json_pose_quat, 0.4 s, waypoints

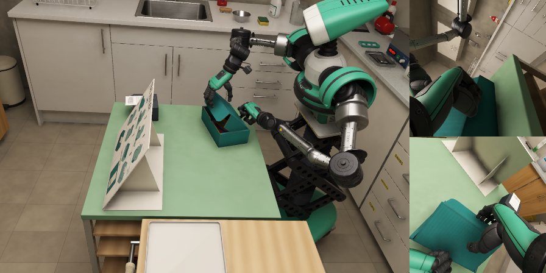R 477 -13 948, -19 -3 -98, 96 22 -20, 67, tips 15 6 124, 21 88 125, 4 88 125, -12 88 122, -27 90 109. L 372 -22 862, 48 -49 -73, -1 82 -57, 0, tips 21 -45 81, 17 -48 124, 6 -43 74, -10 -40 66, -22 -39 59. Base. Camera 814 1175 1683, -19 -78 -60, -98 17 9
{"right": {"position": [0.477, -0.013, 0.948], "rotation": [0.065, -0.622, -0.777, 0.074], "gripper": 0.067, "thumb": [0.015, 0.006, 0.124], "index": [0.021, 0.088, 0.125], "middle": [0.004, 0.088, 0.125], "ring": [-0.012, 0.088, 0.122], "little": [-0.027, 0.090, 0.109]}, "left": {"position": [0.372, -0.022, 0.862], "rotation": [0.234, -0.080, 0.926, -0.286], "gripper": 0.000, "thumb": [0.021, -0.045, 0.081], "index": [0.017, -0.048, 0.124], "middle": [0.006, -0.043, 0.074], "ring": [-0.010, -0.040, 0.066], "little": [-0.022, -0.039, 0.059]}, "base": [0.000, 0.000, 0.000]}

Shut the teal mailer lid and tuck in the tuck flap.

{"right": {"position": [0.469, -0.014, 0.938], "rotation": [0.051, -0.623, -0.779, 0.056], "index": [0.021, 0.088, 0.126], "middle": [0.004, 0.088, 0.126]}, "left": {"position": [0.373, -0.023, 0.863], "index": [0.017, -0.049, 0.125]}}
